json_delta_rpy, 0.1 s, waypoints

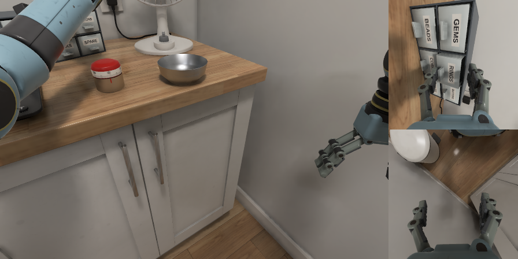R 507 -241 757, -5 0 -100, 0 100 0, 104. L 716 518 975, 48 79 -37, 20 31 93, 65. Camera 162 17 1080, 79 16 -59, 20 -98 0

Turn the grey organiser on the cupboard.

{"right": {"position": {"x": -0.1, "y": 0.5, "z": 0.5}}, "left": {"position": {"x": 4.5, "y": 8.9, "z": -0.2}, "rotation": {"roll": 0.0, "pitch": 0.0, "yaw": -0.6}}}
